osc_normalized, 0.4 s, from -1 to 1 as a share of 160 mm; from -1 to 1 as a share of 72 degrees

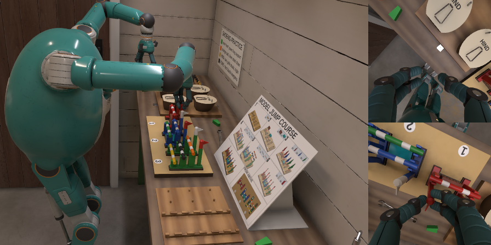R 459 10 132, 2 -1 -100, -43 90 -1, 3, tips 0 -12 145, 12 9 146, -12 7 146. L 316 332 189, 1 0 -100, 70 -72 1, 28, tips 0 23 145, 12 -22 146, -12 -22 147. Base. Camera 203 -1318 685, 18 89 -42, 98 -16 9

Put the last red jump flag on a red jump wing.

[0.000, 0.000, -0.028, 0.000, 0.000, 0.000, 1.00, 0.000, 0.000, 0.000, 0.000, 0.000, 0.000, 0.000, 0.000, 0.000, 0.000, 0.000, 0.000, 0.000, 0.000, 0.000, 0.55, 0.000, 0.000, 0.000, 0.000, 0.000, 0.000, 0.000, 0.000, 0.000, 0.000, 0.000, 0.000]
